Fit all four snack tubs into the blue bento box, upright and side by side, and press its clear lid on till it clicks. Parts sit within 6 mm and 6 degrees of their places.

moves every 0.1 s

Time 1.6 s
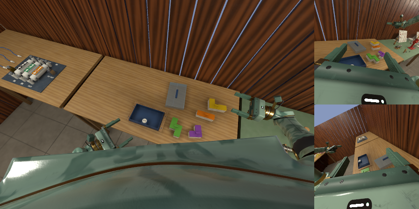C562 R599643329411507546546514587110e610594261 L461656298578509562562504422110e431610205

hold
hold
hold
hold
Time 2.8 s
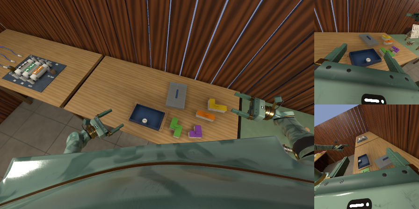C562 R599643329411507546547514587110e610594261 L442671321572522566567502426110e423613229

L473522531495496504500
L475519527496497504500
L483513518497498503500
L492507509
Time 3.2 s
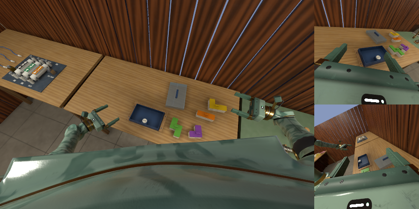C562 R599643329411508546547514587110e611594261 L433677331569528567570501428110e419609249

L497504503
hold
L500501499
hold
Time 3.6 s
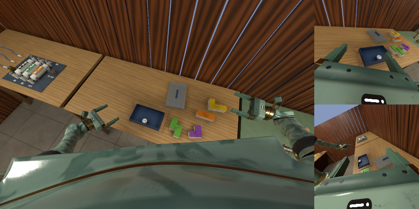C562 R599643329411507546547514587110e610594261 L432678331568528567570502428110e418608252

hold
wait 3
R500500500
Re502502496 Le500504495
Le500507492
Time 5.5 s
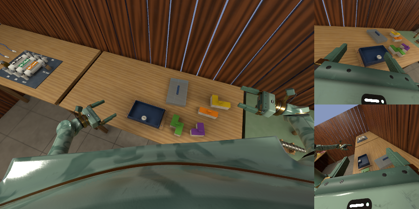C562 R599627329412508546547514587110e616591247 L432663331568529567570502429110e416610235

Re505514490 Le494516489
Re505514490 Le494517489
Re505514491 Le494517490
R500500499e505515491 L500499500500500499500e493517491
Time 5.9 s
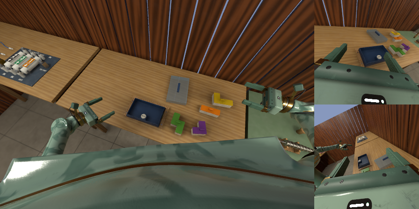C562 R599620329412508546547514587110e618590243 L432655331568529567570502429110e413610230

Re505515492 L500500500e493517492
Re505515493 Le493517493
Re505515494 Le492517493
Re504515494 L500500500500501500500e492517493
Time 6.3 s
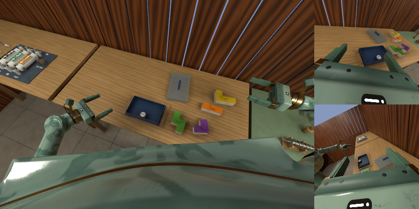C562 R599611328412508546547514587110e621587239 L432646330568529567570501429110e410609226

Re504515494 L500500500e491516494
Re504515495 Le491516494
Re504515496 Le491516494
Re504515496 Le491516495
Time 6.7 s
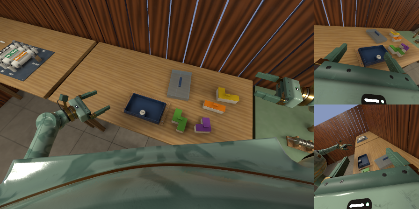C562 R599601328412508546547514587110e623584236 L432636330568529567570501428110e406605223

Re504515496 Le491515496
Re503515497 Le491515496
Re503515497 Le491515497
Re503515498 Le491515498
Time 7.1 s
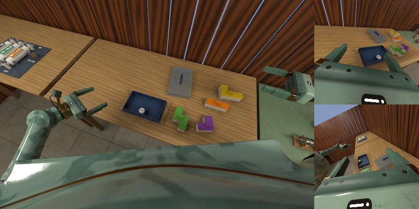C562 R599591327412508546547514587110e624581233 L433627328568529567570501428110e402603220

Re503515498 Le490514498
Re503515499 Le490514498
Re503515499 Le490514499
Re503515499 Le491514499
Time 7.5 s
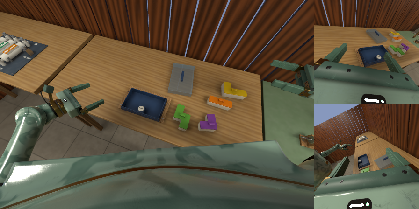C562 R599582325412508546547514587110e626579231 L433617327568529567570501428110e398600218

Re502516500 Le491513500
R500500499e502516500 Le490513500
R500501499e503516500 Le490513501
Re503516501 Le490513501
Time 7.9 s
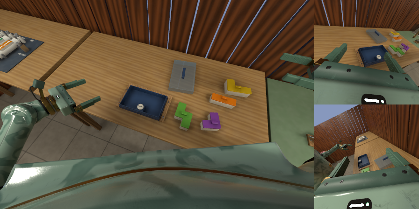C562 R599573323412508546547514587110e627576229 L433608325568529567570501428110e393596216

Re502516502 Le490512502
Re502515502 Le490512502
Re502515503 Le491512502
Re502515503 L500501500e491511503
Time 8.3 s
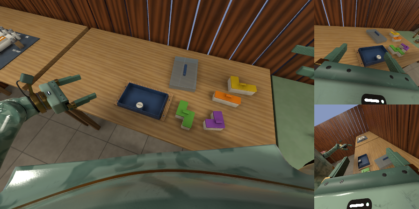C562 R600564321412508546547514587110e629574227 L433599323569529567570501428110e389593214

Re502515503 Le491511503
Re502515503 Le491511503
Re502515504 L500501500e491511503
Re502516504 Le491511504
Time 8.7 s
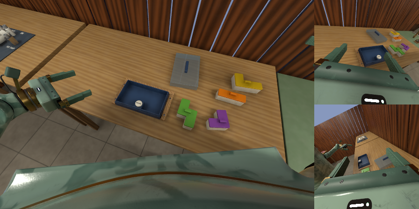C562 R600555318412508546547514587110e630572226 L433590320569529567570501428110e385588213

R500501500e502514504 Le492509504
Re501512504 Le494508503
R500501499e501510503 Le495506503
Re501509503 Le495506503
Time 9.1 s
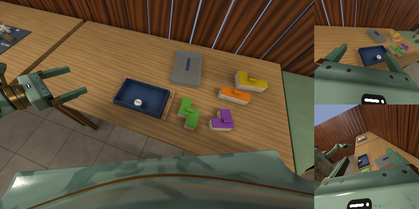C562 R600548316412507546547514587110e631570225 L434583318569528567570501428110e382585212

Re501508503 Le496506503
Re501508503 Le496505502
Re501507503 L500502500e497504502
R500501500e501506503 Le497504502
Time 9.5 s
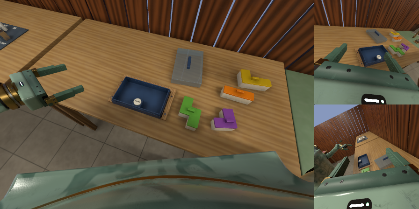C562 R600545314412507546547514587110e631570225 L434580316569528567570501428110e380583211

Re501505502
hold
hold
Re500503502 Le499502501
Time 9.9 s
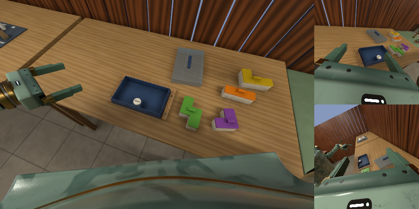C562 R600542313412507546547514587110e632569225 L434578315569528567570501428110e379582211

R500502500
hold
hold
hold
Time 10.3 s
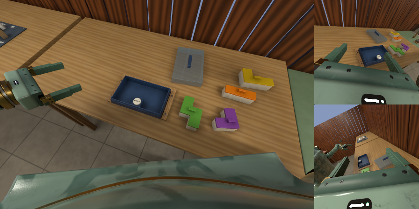C562 R600542313412507546547514587110e632569225 L434577315569528567570502428110e379582211

R497508497500499499490 L492501496
R493518495499498498479 L483501492
R488529491498496495500 L471500486e506501481
R484538487498492491490 L464500482e508501478
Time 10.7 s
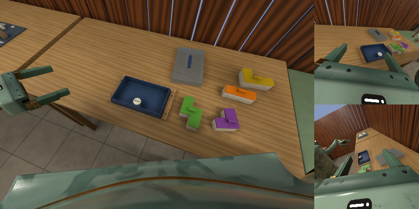C562 R596551310410513541543513589079e630571222 L424577310568528567570501428110e380582205

R483541486498490489500 L467501484e506500482
R484542486498490487490 L475501489e504499489
R484542486498489487500 L486500494
R484542486499489487490 L494500497
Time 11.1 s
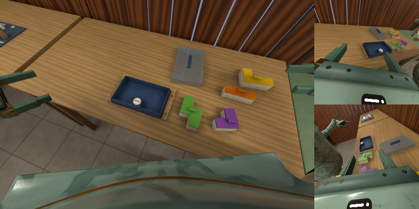C562 R589570304409531526530508595059e631569220 L415577306569529567570501428110e382581200

R485542486499489487500 L498501499
R485542486500489487489 L499501500
R485542487500490487500
R486541487501490487490
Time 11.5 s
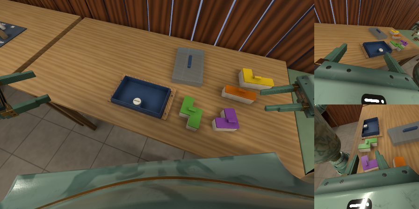C562 R582589298413549512515503599038e632566219 L415577306569529567570501428110e382581200

R486540487501490488500
R487537488501491489500
R490529491501495493500
R492520493501498496500
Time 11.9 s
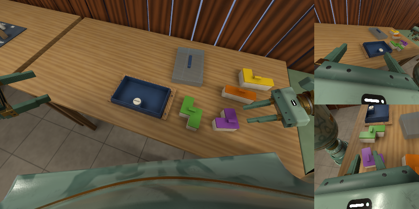C562 R577603293420559503505500600038e633564220 L415577306569529567570501428110e382581199

R496512496
R498506499
hold
hold
hold
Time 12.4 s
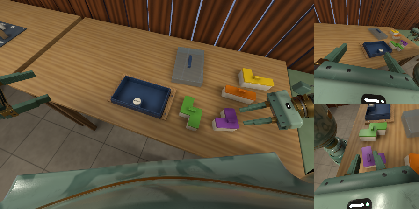C562 R576605293420560503504500600038e633565220 L415577306569529567570501428110e382581200

R496507500
R492514500500500500497
R491518501
R491521501500500500495e500503505
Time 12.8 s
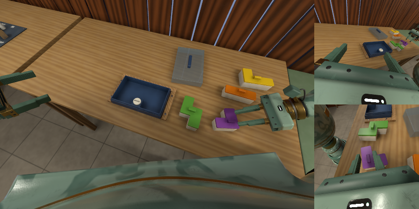C562 R573610293420560503504500600035e632566221 L415577306569529567570501428110e382581200

R493519500e500503504
R496515500500501500497e499504502
R498509500
R500504500
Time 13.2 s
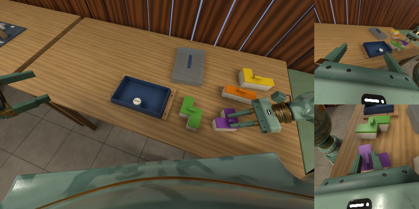C562 R571617293420560504505500600029e632567223 L415577306569529567570501428110e382581199

R500502500
hold
hold
R501501500500500500479
hold
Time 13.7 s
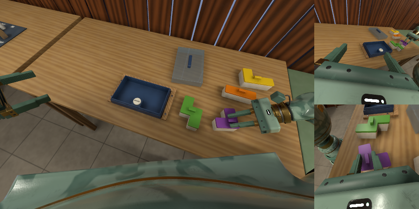C562 R571617293420560504505500600029e632567223 L415577306569529567570501428110e382581200

hold
hold
hold
R500498499500500500496
R500493499
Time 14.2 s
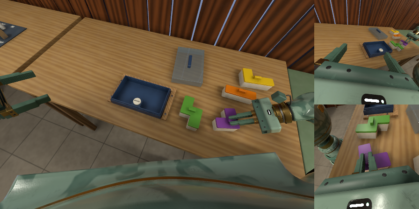C562 R571616293420560504505500600011e632567223 L415577306569529567570501428110e382581199

R499482500
R499471500
R496461501500501500500
R489458502500502500500
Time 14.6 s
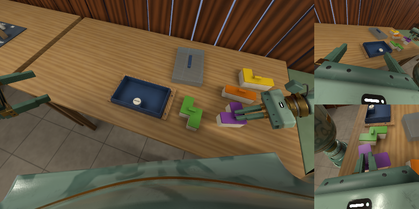C562 R569602293421561505506500600011e633565221 L415577306569529567570501428110e382581200

R475468506500503500500
R461481510500504501500
R455492512500505501500
R453498512500506500500
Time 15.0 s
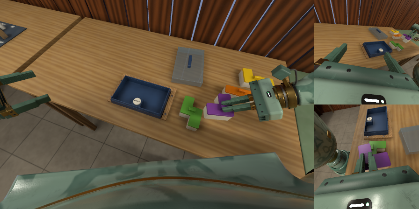C562 R555595297421561509511501599011e635564230 L415577306569529567570501428110e382581199

R455500511501506500500
R458501510501506501500e496506536
R457502511500506501500e485530534
R454501512500505501500e474545536
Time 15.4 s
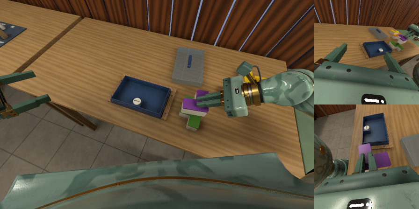C562 R533595302422561516521501598011e633568246 L415577306568529567570501428110e382581200

R452501512501505500500
R451501512501505500500
R451500512500506500500
R451501512500506500500
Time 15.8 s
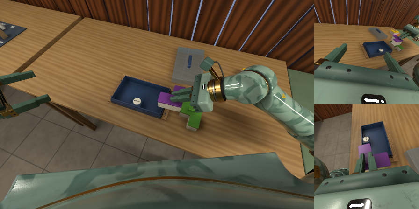C562 R511595308424561523529501596011e616587262 L415577306568529567570501428110e382581199

R454506512501504500500
R457512510501503500500
R470517506
R487519502500501500500
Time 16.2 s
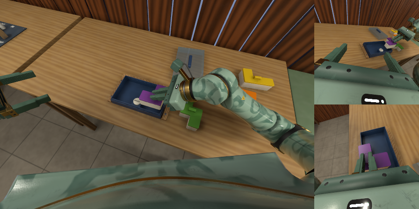C562 R497600311425560526533500594011e599596271 L415577306569529567570501428110e383581199

R497516500
R499509500
hold
R500501499
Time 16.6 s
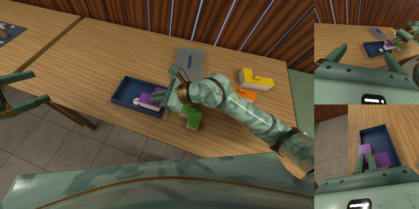C562 R496604312425560526533500594011e598598269 L415577306569529567570501428110e383581199

hold
hold
R500501500
hold
hold
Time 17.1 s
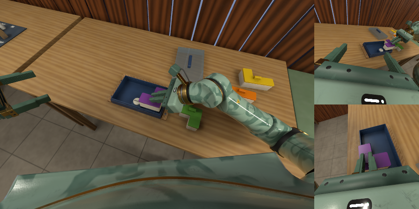C562 R496604311425561526533500594011e598598269 L415577306569529567570501428110e382581199

R500500500501501501500
R500501501
R501504500
R501506500
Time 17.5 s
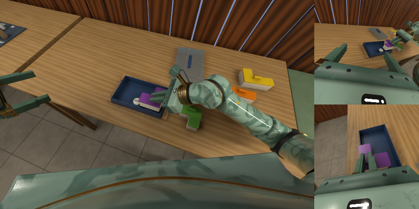C562 R496605312425560528534500594011e598598268 L415577306569529567570501428110e382581200

R500508500
R500511500
R500514499
R500516499
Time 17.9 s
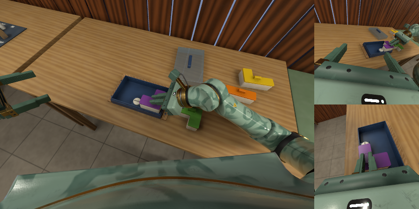C562 R496610312425560527534500594011e599599265 L415577306569529567570501428110e382581199

R500516500
R500514500
R501509500
R501504500
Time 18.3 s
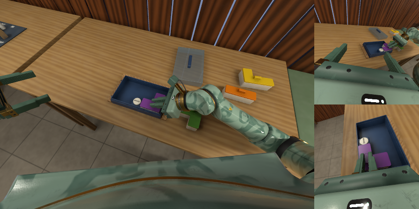C562 R496616312425560527534500594011e599600263 L415577306569529567570501428110e382581199

hold
hold
hold
R500501499500500500511
hold
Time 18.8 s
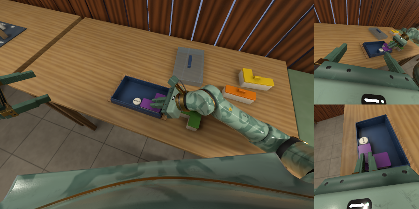C562 R496616312425560528534500594022e599600263 L415577306569529567570501428110e382581200

hold
hold
R500498500
R501494500
R504484499
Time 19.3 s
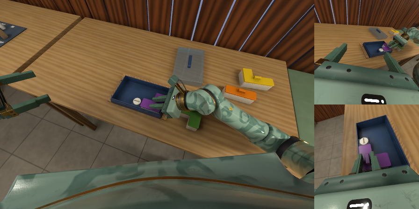C562 R496615312425560527534500594022e599600263 L415577306569529567570501428110e382581199

R508472497
R520470495499500498503
R536476492498500496500
R547487490498501495505e539474487
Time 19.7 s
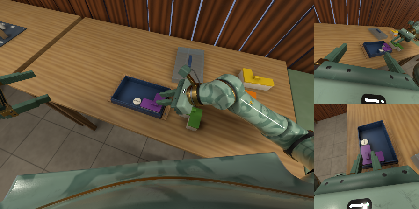C562 R506603310427562527534500594025e607593266 L415577306569529567570501428110e383581199

R552499490498501494500e543470475
R553506490497500495503e544464470
R551509490497500495500
R544509492498500496503
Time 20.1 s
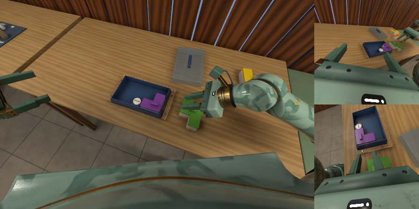C562 R528604305432569525535500594031e626578254 L415577306569529567570501428110e382581199

R532507494499500497500
R520505496500500498503
R510502498
R504501500
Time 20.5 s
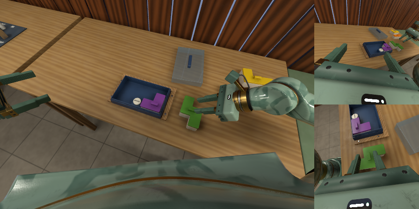C562 R538605304434571525535500594037e633566248 L415577306569529567570501428110e382581199

R501501500
hold
hold
R497507501
R494513503500500500497
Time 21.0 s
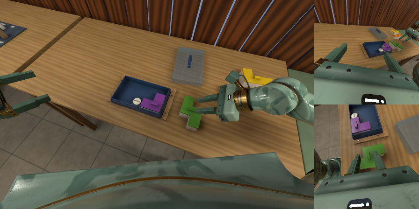C562 R538606304434571525535500594037e633567248 L415577306569529567570501428110e382581200

R493518504
R493521504500501500500
R495518502
R497514501500500500495
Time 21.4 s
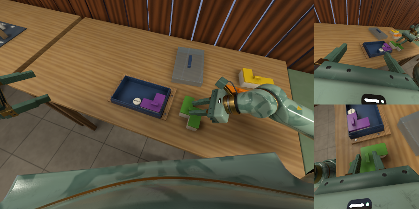C562 R535615306434571525536500593034e629575248 L415577306569529567570501428110e382581199

R499509500
R500504500
hold
R500501500
hold
